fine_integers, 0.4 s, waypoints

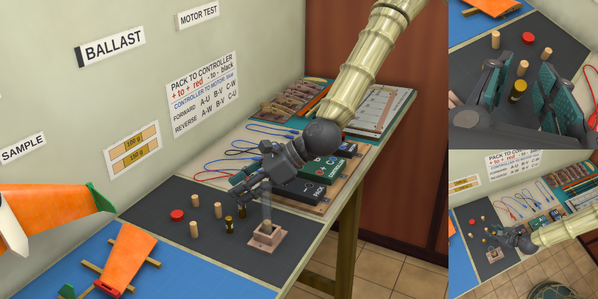R 637 414 947, 55 62 -56, 75 -67 0, 38. Camera -6 927 1518, 70 -52 -49, -63 -77 -8
63723,41355,94715,-22670,-10168,-11981,3847

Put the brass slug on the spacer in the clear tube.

63790,41384,94675,-22666,-10164,-11990,47
